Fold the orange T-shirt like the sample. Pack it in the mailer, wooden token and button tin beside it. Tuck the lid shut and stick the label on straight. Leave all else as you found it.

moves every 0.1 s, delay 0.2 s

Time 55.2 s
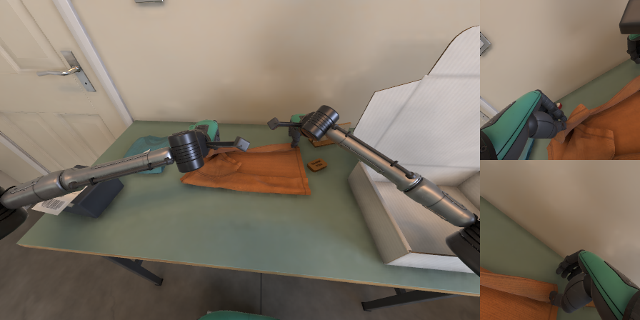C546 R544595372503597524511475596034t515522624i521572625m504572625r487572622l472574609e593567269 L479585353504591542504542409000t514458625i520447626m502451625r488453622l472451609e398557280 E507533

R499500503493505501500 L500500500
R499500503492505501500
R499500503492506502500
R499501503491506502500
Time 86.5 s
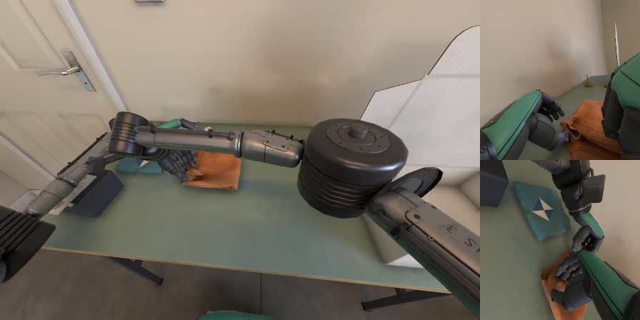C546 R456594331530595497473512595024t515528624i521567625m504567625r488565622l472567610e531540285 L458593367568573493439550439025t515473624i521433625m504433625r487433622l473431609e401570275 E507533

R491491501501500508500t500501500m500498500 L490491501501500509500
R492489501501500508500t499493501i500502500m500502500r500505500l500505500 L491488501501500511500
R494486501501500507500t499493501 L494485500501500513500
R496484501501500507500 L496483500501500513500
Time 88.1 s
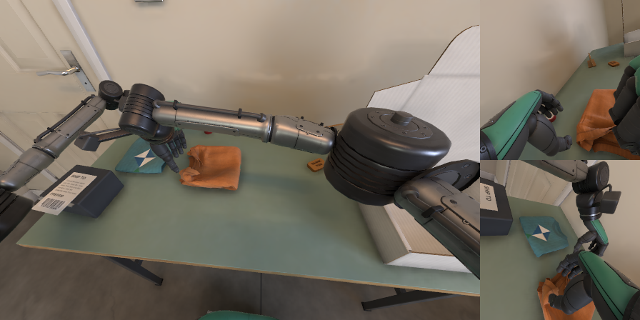C546 R453581332508600500451504587045t515517625i521577625m504577625r488578622l472579610e545536289 L453584374535593497428525436052t515486624i521420625m504419625r487418622l473417609e400557282 E507533

R509496501499486502500 L507497515500496508500
R509499501499485502500e518500501 L507499515500496509500
R509499501499485502500e517499501 L508499515500496509500
R510499502499486502500e517501500 L508500515500495509500
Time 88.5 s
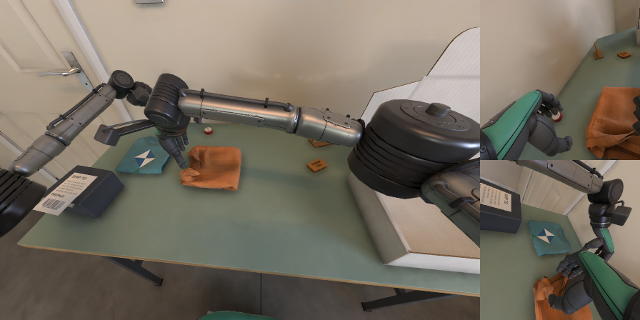C545 R456580332506600500437504577045t515517625i521577625m504577625r488578622l472580610e552536290 L455583380526597498429518432052t515487624i521419625m504419625r487418622l473417609e405553287 E507533

R509500501499485501500e514500500 L508502514501495508500
R509500502500485501500e512500500 L508502514501495508500
R509500502500486501500 L509504514501495508500
R509500501499486501500 L509505514501495508500
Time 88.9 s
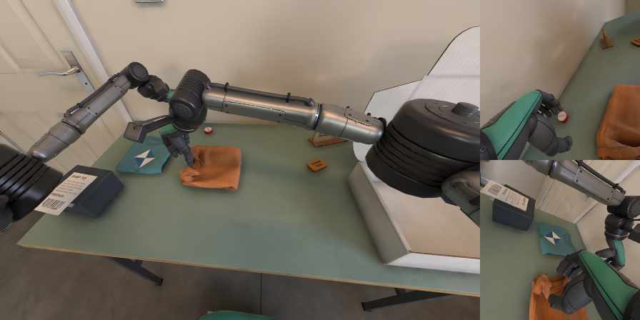C546 R460580333504600500421503562045t515517625i521577625m504577625r488578622l472580610e558536290 L458583386514599499432509427052t515487624i521419625m504419625r487418622l473417609e411550292 E507533

R509500501499487501500 L509507512501496508500
R507501501500487501500 L509507512501496507500
R507500502500488501500 L509508511501496507500
R507501502499489501500 L508508511501496506500
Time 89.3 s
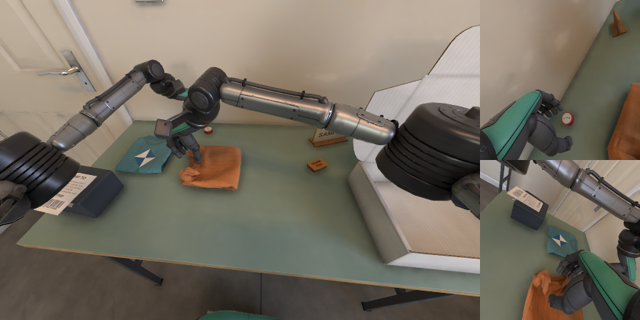C546 R463580333502600500411502545045t515517625i521577625m504577625r488578622l472580610e562538289 L461586392503600500436502423052t515487624i521419625m504419625r487418622l473417609e419548296 E507533

R506501501499490501500 L508507510501497506500
R505501501500491501500 L507507508501497505500
R503501500500494501500 L504504504501498503500
R501500500 L501501501
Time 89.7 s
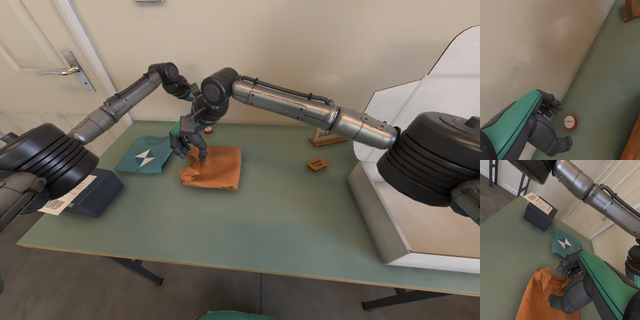C546 R466580334500600500405500531045t515517625i521577625m504577625r488578622l472580610e563541289 L464590396495600500440497420052t515487624i521419625m504419625r487418622l473417609e426547298 E507533

hold
hold
R501501499501499502500 L500502500
R502504498502498505500 L500505500
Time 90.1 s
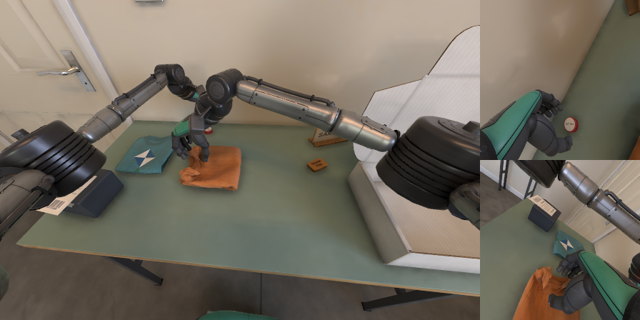C546 R466580335500600500404500527045t515517625i521577625m504577625r488578622l472580610e563541289 L464590397493600501441497419052t515487624i521419625m504419625r487418622l473417609e427547299 E507533

R502507497502497507500 L501508500
R502508497502496508500 L501508499
R502509497502495509500 L500508499
R501511497502496510500 L500509500
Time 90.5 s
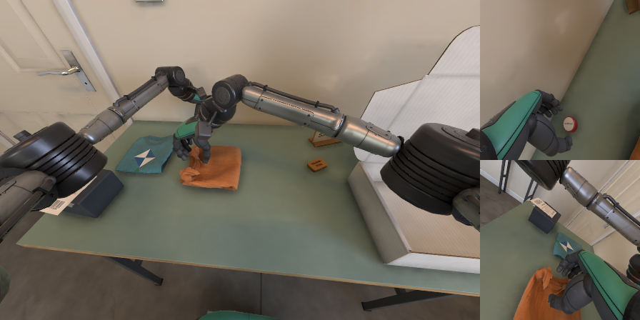C546 R466582334492600502403492524045t515517625i521577625m504577625r488578622l472580610e567546288 L465593397493600501441497419052t515487624i521419625m504419625r487418622l473417609e427548299 E507533

R501512497501496510500 L500509500
R501513498501496508500 L501509499
R502513498501497507500 L501508499
R501513498501498506500e506511494 L501508500
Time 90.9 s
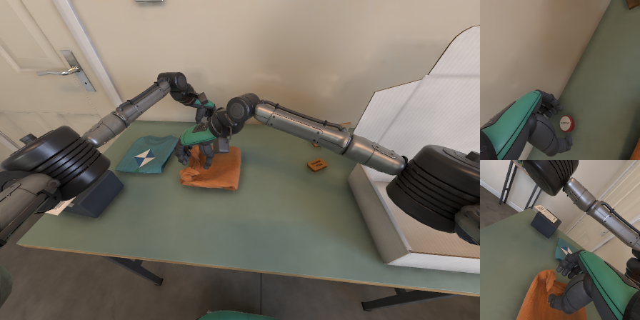C546 R466587333477597504404477517045t515517625i521577625m504577625r488578622l472580610e572554285 L465597397493600501441497419052t515487624i521419625m504419625r487418622l473417609e427549298 E507533

R501512498501498505500e504510495 L500507500
R501511499501498504500e502509496 L500506500
R500507499e501508498 L499505499
Re500502499
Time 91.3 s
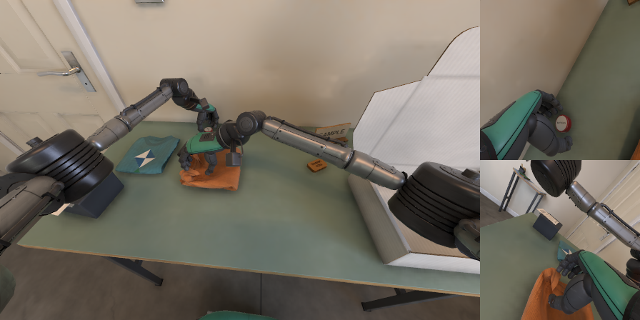C545 R466592333471595504406470514045t515517625i521577625m504577625r488578622l472580610e574559283 L465600397493600501441497419052t515487624i521419625m504419625r487418622l473417609e428551298 E507533

hold
hold
hold
hold
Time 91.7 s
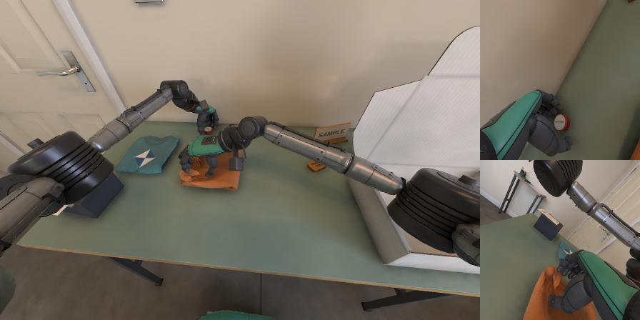C545 R467593333469595504406469513045t515517625i521577625m504577625r488578622l472580610e574560282 L465601397493600501441497419052t515487624i521419625m504419625r487418622l473417609e428551298 E507533

R499503500t500506500i500496500m500495500r500495500l500497500
R498505500 L500499500
R497506500t500506500i500496500m500495500r500494500l500496500
R496504501t500505500i500496500m500495500r500494500l501496500
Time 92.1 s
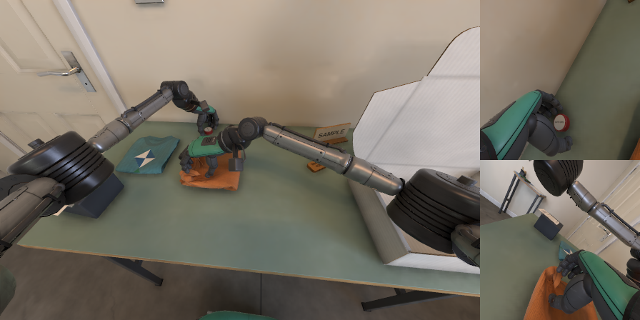C545 R466594333469595504406469513038t515521625i521574625m504573625r488574622l472577610e573560282 L465601397493600501441497419052t515487624i521419625m504419625r487418622l473417609e428551298 E507533

R496502501t500504500i500496500m500495500r500494500
R497501500t500504500i500496500m500495500r500494500l500496500
R497500500t500505500i500496500m500495500r500494500l500496500
R496500500t500505500i500496500m500495500r500494500l500496500
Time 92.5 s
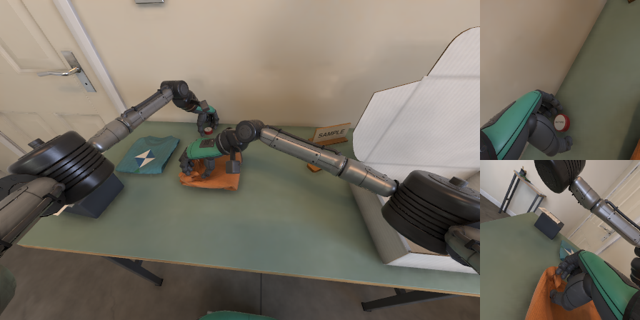C545 R465596333470595504406469513027t515526625i521569625m504568625r488567622l473573610e572561283 L465601397493600501441497419052t515487624i521419625m504419625r487418622l473417609e428551298 E507533

R496500500t500505500i500496500m500495500r500494500l500495500
R496500500t500505500i500496500m500495500r500494500l500495500
R497501500t500505500i500496500m500495500r500494500l500494500
R497501500t500505500i500496500m500495500r500494500l500494500
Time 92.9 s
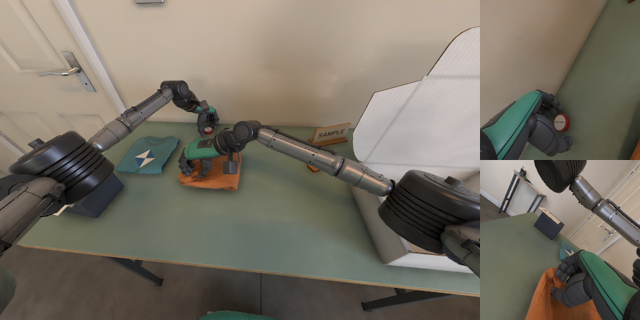C545 R463596333469595504406469513016t515532625i521564625m504561625r488560622l472567610e570561283 L465601397493600501441497419052t515487624i521419625m504419625r487418622l473417609e428551298 E507533

R496501500t500505500i500496500m500495500r500494499l500494500
R496500500t500505500i500496500m500495500r500494499l500494500
R496500500t500505500i500496500m500495500r500494500l500494500
R497500500t500506500i500496500m500495500l500494499
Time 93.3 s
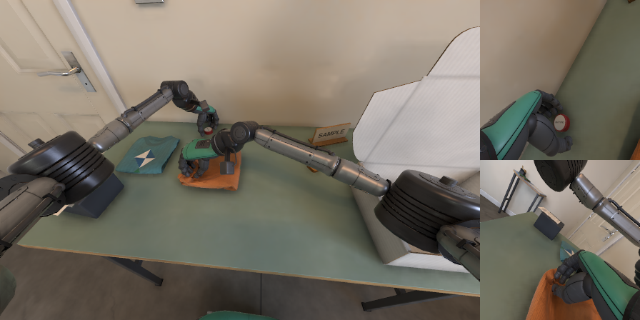C545 R461596333469595504406469513005t515538625i521560625m504555625r488552621l472560610e569561283 L465601397493600501441497419052t515487624i521419625m504419625r487418622l473417609e428551298 E507533

R498500500t500506500i500496501m500495500r500496500l500494499
Rt500506499i500496500m500494499l500494500
Rt500506499i500494500m500494499l501495500
Ri500493499
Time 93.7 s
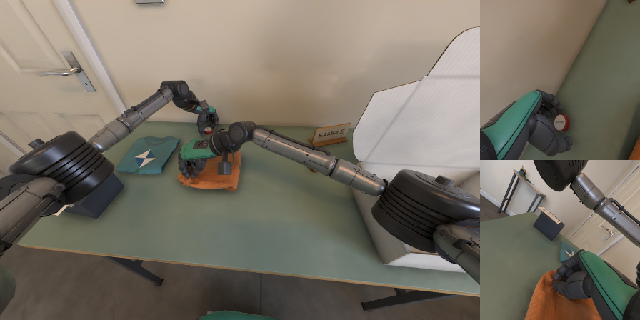C545 R461596333469595504406469513000t515541626i521555626m504552627r488547622l472552609e568561283 L465601397493600501441497419052t515487624i521419625m504419625r487418622l473417609e428551298 E507533

Rt500502499i500493499
Rt500509497m501495497l500499500
Rt502525490i498488495m501491495
Rt503537483i497482492m501488494
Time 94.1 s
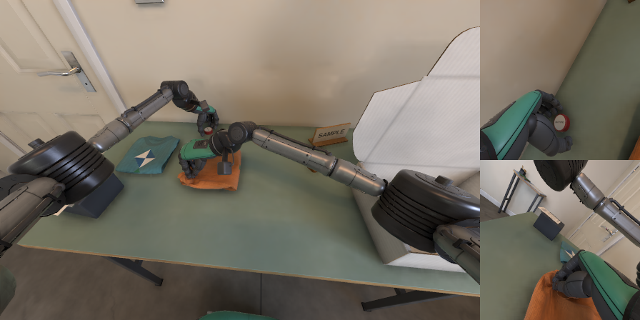C545 R461596333469595504406469513000t516541626i522550625m504550627r488547622l473549609e568561283 L465601397493600501441497419052t515487624i521419625m504419625r487418622l473417609e428551298 E507533

Rt504540480i497480490m501487493
R499498499500499498500
R498496499500499496500
R496494498499498493500
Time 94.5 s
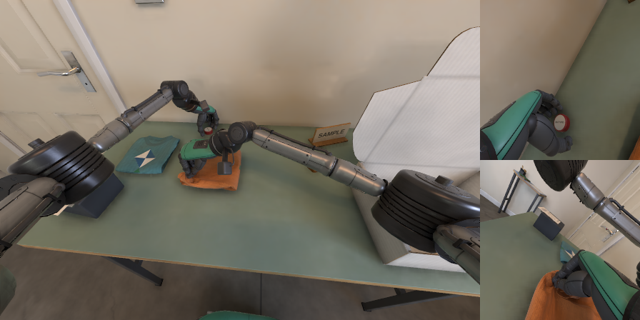C545 R461596333470595504405470513000t515547624i523551626m504550627r488547622l472549609e568561283 L465601397493600501441497419052t515487624i521419625m504419625r487418622l473417609e428551298 E507533

R495493497499497492500
R494493497499497491500
R494494498499497490500
R493495498499497490500
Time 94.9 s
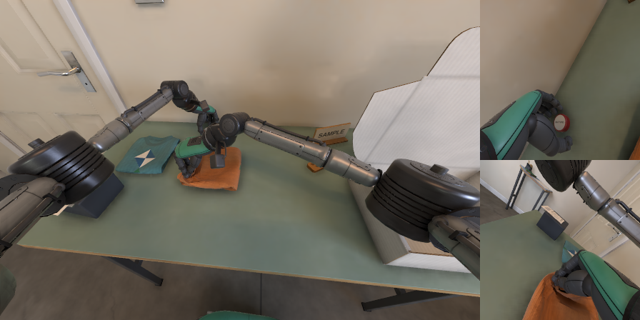C545 R459594332483598502402482509000t516549624i523552626m504551627r488547622l472549609e563556286 L465601397493600501441497419052t515487624i521419625m504419625r487418622l473417609e428551298 E507533

R493496497499497490500
R493498497499497490500e480481505
R492499497500497489500e479477505
R491499498500497490500e477479503
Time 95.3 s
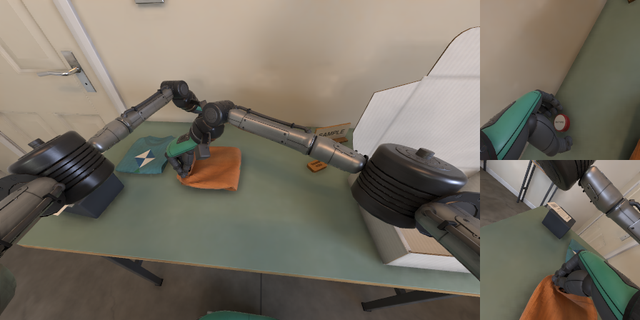C545 R457593331495600500400495506000t516549624i523552626m504551627r488547622l472549609e555549288 L465601397493600501441497419052t515487624i521419625m504419625r487418622l473417609e428551298 E507533

R492500497500497491500
R492499498500497492500
R493500498500497492500
R495499498500498494500
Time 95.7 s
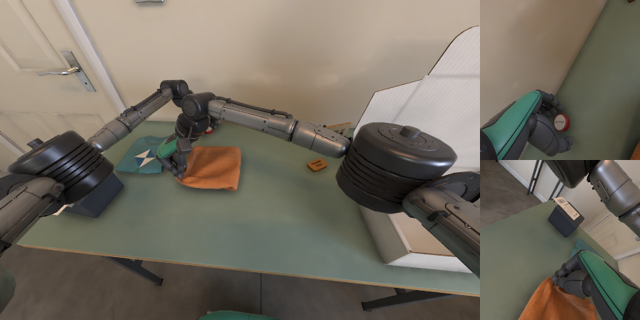C546 R454593330509600500400509501000t516550624i523552626m504551627r488547622l472549609e546542289 L465601397493600501441497419052t515487624i521419625m504419625r487418622l473417609e428551298 E507533

hold
hold
hold
R500500500
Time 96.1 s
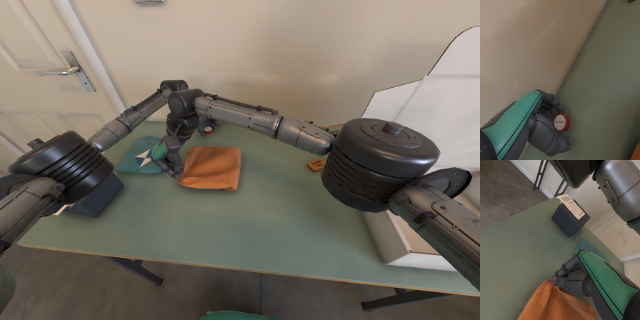C546 R453593330514599500401514500000t516549624i523552626m504551627r488547622l472549609e541541288 L465601397493600501441497419052t515487624i521419625m504419625r487418622l473417609e428551298 E507533

hold
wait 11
R499503501500501500500
R498506501500502500500
R497508501500503500500
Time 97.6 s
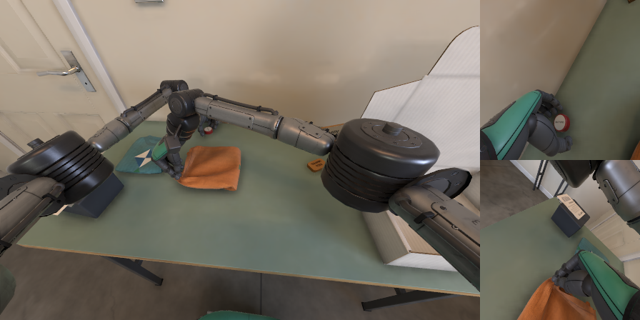C546 R453593330514599500401514500000t516549624i523552626m504551627r488547622l472549609e541541288 L465601397493600501441497419052t515487624i521419625m504419625r487418622l473417609e428551298 E507533

R497508502
hold
hold
hold
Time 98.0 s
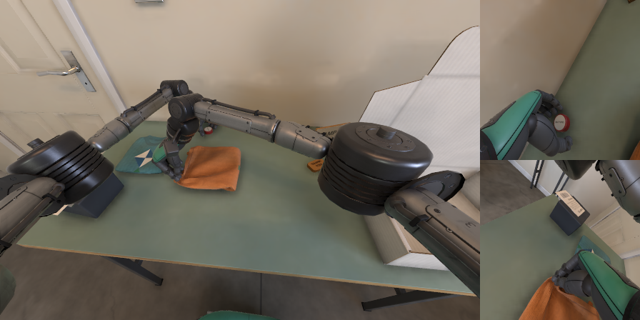C546 R452596331514599500401514503000t516549624i523552626m504551627r488547622l472549609e540543288 L465601397493600501441497419052t515487624i521419625m504419625r487418622l473417609e428551298 E507533

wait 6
Rt504531483i495479490r500501500l500501500 Lt500496500i500503500m500503500r500503500l500503500
R500500500t502517491i497487494m500495495r499507501l498506501 Lt500494500i500505500m500505500r500505500l500504500
Rt500493499i498504499m500509498r499516501l498515501 Li500505500r500505500l500504500
Rt500481501i498515500m500516499r499519500l500520500 Lt500496500i500505500m500505500r500505500l500504500
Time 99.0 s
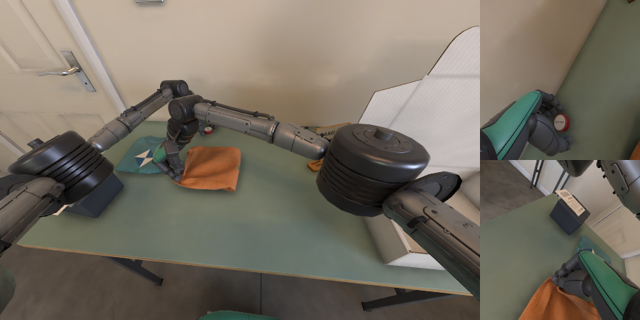C546 R452596331514599500401514503000t516550624i524552626m504551627r487548622l472550609e540543288 L465601397493600501441497419047t515484624i521422625m504422625r487421622l473419609e428551298 E507533

Rt500474501i498514499m501515499r501513500 Lt500497500i500505500m500505500r500505500l500504500
Rt500475501i498512500m501514499r501509499 Lt500497500i500505500m500505500r500506500l500504500
Rt499488500m500506499l501504500 Lt500497500i500505500m500505500r500506500l500504500
Rt499497500m500502500r500503500 Lt500497500i500505500m500505500r500506500l500505500
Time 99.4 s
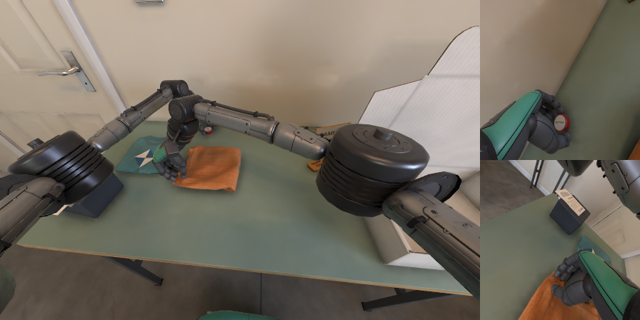C546 R452596331514599500401514503025t516527624i522567626m504568625r487567622l472570609e540543288 L465601397493600501441497419036t515480624i521428625m504428625r487427622l473424609e428551298 E507533

Ri500501500 Lt500497500i500505500m500505500r500506500
Lt500496500i500505500m500505500r500506500l500505500
Lt500501500i500505500m500499500r500506500l500505500
Lt500496499i500502499m500501499l500507500
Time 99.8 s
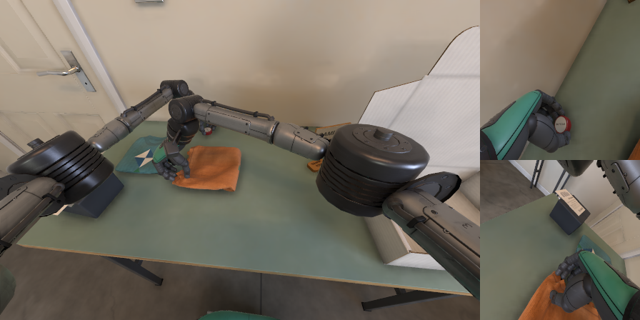C546 R452596331514599500401514503030t515524624i521569626m504570625r487570622l473571610e540543288 L465601397493600501441497419030t515478624i521433626m504433626r487435622l473430609e428551298 E507533

Lt501490498i500503499m500502499
Lt501485497i500505498m500504499
Lt501490498i500505499m500503499
Li500506499m501504499l500501500
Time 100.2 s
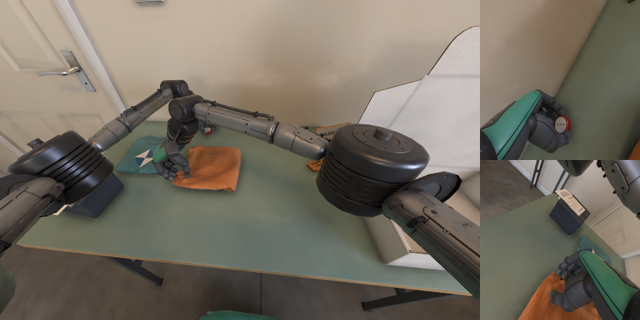C546 R452596331514599500401514503030t515524624i521569626m504570625r487570622l473571610e540543288 L465601397493600501441497419028t515476624i521434625m503432625r487439622l472436609e428551298 E507533

Lm501505499
hold
R499500500
R497500500500501501500
